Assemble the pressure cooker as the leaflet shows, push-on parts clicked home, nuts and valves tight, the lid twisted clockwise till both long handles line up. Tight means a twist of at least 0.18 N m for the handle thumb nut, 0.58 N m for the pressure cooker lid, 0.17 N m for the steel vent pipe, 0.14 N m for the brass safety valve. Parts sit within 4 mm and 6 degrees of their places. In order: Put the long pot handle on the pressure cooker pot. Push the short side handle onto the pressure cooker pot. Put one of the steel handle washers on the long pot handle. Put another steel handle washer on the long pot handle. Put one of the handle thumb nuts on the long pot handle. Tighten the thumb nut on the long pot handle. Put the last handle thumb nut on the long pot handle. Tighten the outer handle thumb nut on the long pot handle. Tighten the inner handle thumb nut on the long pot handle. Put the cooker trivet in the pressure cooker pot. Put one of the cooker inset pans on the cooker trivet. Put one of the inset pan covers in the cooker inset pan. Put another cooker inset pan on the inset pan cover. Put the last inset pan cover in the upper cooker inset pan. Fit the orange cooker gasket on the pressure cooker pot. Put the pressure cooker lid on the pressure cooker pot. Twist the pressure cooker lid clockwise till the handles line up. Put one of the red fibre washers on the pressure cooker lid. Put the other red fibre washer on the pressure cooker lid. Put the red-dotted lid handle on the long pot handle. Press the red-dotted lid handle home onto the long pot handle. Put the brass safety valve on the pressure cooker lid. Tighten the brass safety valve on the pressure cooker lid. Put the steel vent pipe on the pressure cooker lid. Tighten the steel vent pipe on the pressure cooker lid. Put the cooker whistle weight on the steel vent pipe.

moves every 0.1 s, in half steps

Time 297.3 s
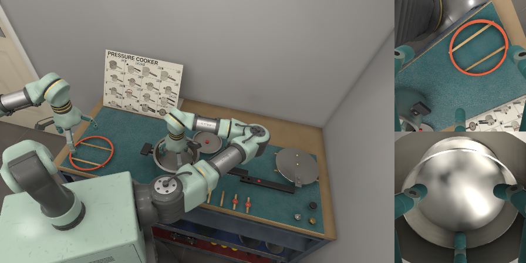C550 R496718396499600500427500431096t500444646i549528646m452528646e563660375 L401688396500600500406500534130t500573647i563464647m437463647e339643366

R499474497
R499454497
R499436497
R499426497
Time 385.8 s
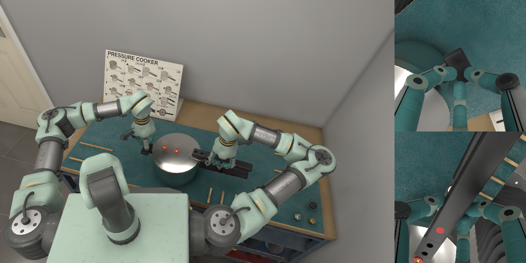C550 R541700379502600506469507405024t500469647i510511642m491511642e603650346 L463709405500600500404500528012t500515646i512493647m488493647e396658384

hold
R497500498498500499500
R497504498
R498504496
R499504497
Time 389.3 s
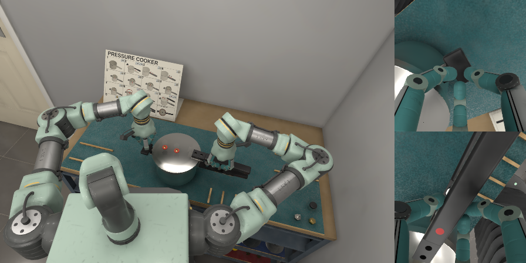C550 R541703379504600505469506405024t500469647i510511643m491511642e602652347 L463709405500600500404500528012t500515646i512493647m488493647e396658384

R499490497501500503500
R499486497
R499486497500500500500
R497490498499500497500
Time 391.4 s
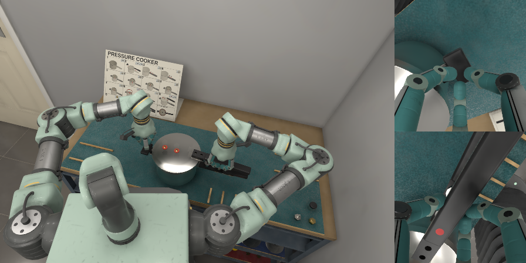C550 R541703378503600505469506405023t500470647i508512642m493512641e602652347 L463709405500600500404500528012t500515646i512493647m488493647e396658384

R498488499500500500500
R497490498499500497500
R497494498
R497498498
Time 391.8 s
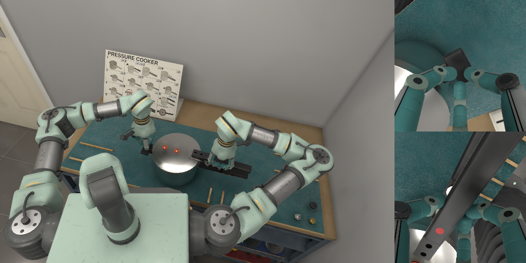C550 R541701379504600505469506405023t500470647i508512641m493512641e602651347 L463709405500600500404500528012t500515646i512493647m488493647e396658384

R497500498501500498500
R499500497
R499500497
R499500497i493485492m507485492
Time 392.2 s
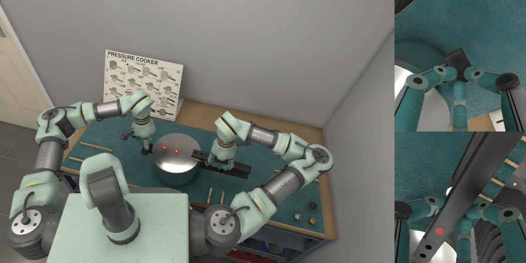C550 R541702379504600505469506405023t500470647i508512641m493512641e602651347 L463709405500600500404500528012t500515646i512493647m488493647e396658384

R499502497
hold
R497500498
R498500496
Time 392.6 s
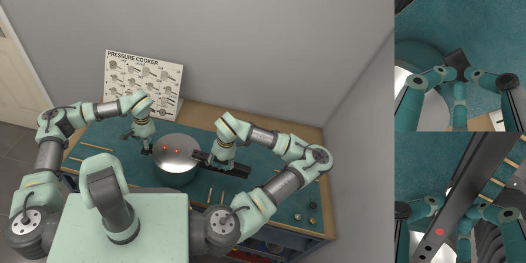C550 R541703379504600505469506405023t500470647i508512641m493512641e602652347 L463709405500600500404500528012t500515646i512493647m488493647e396658384

hold
R499500497
hold
Rt500525489i494484492m506485493
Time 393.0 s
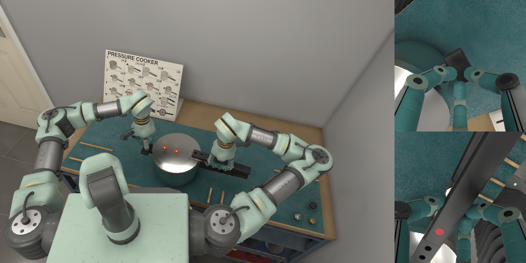C550 R541703379504600505469506405023t500470647i508512641m493512641e602652347 L463709405500600500404500528012t500515646i512493647m488493647e396658384

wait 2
R499498497500500500500t500513496i496494497m504494497
Rt500500501i499500500m501500500
Rt500498500i501501500m499501500
Rt500497499i503501500m497501500
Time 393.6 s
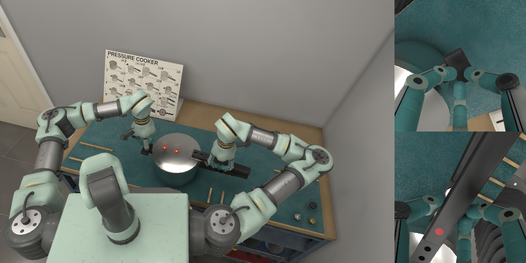C550 R541703378504600505469506405026t500467647i508513642m492513641e602652347 L463709405500600500404500528012t500515646i512493647m488493647e396658384

Rt500497499i504501500m496501500
Rt500493499i514505502m486505502
R497496498i518505504m482506504
Rt500498500i517504504m483504504
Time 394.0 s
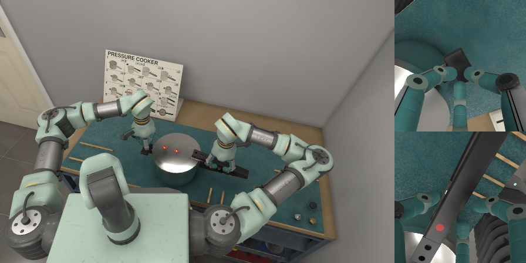C550 R541703378504600505469506405048t500461646i522517644m478517644e602652347 L463709405500600500404500528012t500515646i512493647m488493647e396658384

Rt500502500i511502503m488502503
Ri506501501
R498490499499500502500i504501500m496501501
R498478499495500504500i502500500
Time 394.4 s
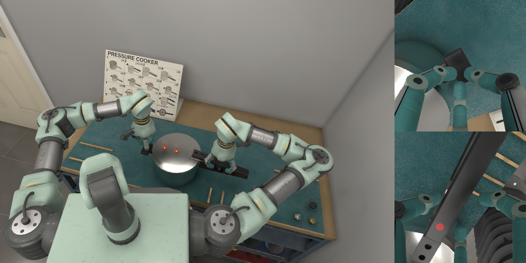C550 R541703378504600504469505405057t500463646i531519646m469519646e602652347 L463709405500600500404500528012t500515646i512493647m488493647e396658384

R498468499494500505500
R498464499493500507500m499500500
R498470499494500505500i501500500
hold
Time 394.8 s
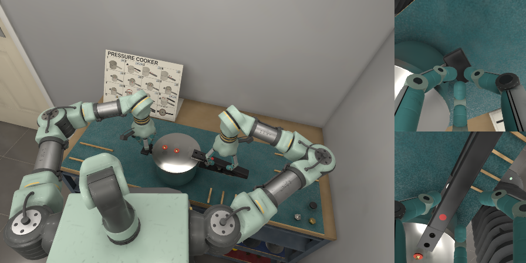C550 R541697378500600500469500405058t500463646i532518646m468519646e602650347 L463709405500600500404500528012t500515646i512493647m488493647e396658384

hold
hold
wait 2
R486498503t500508500i493496500m507496500
R474498506t500511500i490495500m510494500
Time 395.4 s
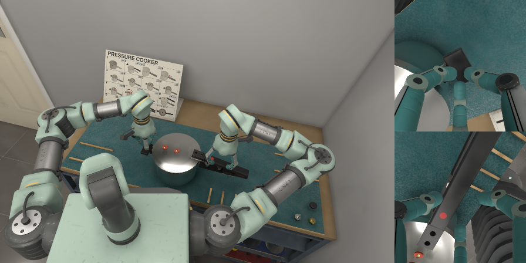C550 R540697379500600500469500405051t500467646i529517646m471517647e602650347 L463709405500600500404500528012t500515646i512493647m488493647e396658384

R460496512t500511500i490494500m510494500
R454496514t500511500i490494500m510494500
R452496518t500511500i490494500m510494500
R450496517t500510500i490495500m509494500
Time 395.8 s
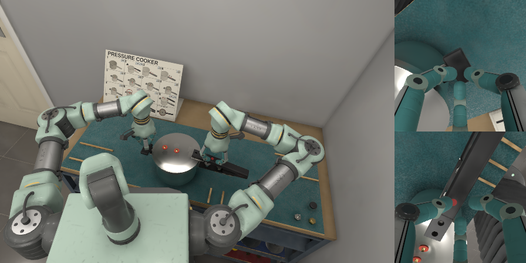C550 R532697382500600500469500405023t500481646i517510647m483510647e597650354 L463709405500600500404500528012t500515646i512493647m488493647e396658384

R450496517t500509496i488493494m513493494
R450496517t500502500i498499500m503499500
R450496517t500507497i491495495m509495495
R452496518t500517491i480488486m520488486
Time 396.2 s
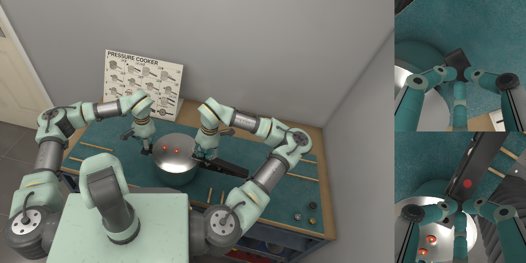C550 R524697385500600500469500405003t500489644i508505643m492505643e590650362 L463709405500600500404500528012t500515646i512493647m488493647e396658384

R457496514t500501500i499499500m501499500
R465498512t500507496i489494494m511494493
R478502504t500493503i507505504m493504504
R490510500t500497502i502502502m498502502
